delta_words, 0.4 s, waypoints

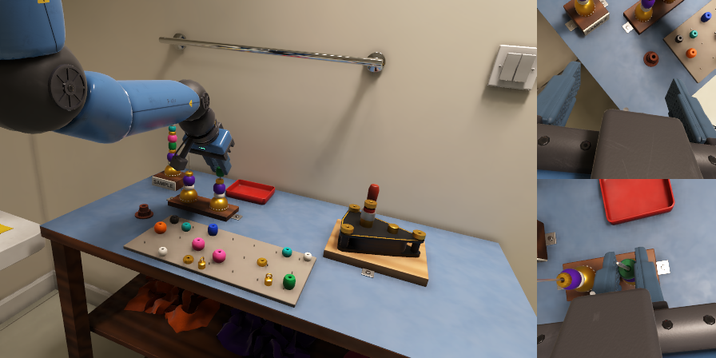R -89 274 770, 23 77 60, 93 0 -36, 20. L -390 160 759, 60 77 23, 36 0 -93, 94. Camera 399, 3 36 93, 100 -10 0

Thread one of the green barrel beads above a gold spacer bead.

R down 10 tipaway 0 open 12 L near 1 tipaway 0
